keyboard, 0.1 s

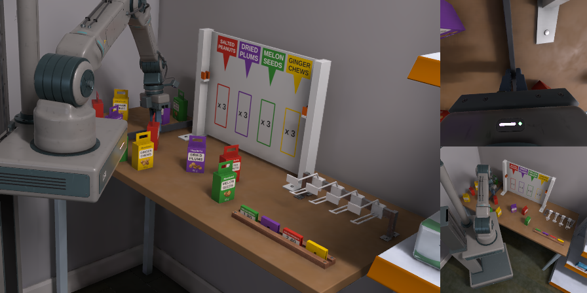R -166 679 1876, 11 99 -12, 67 -17 -72, 9. Base. Camera 707, 3 36 93, 100 -8 0

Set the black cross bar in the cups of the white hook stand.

> d2 w2 k3 l3 x9
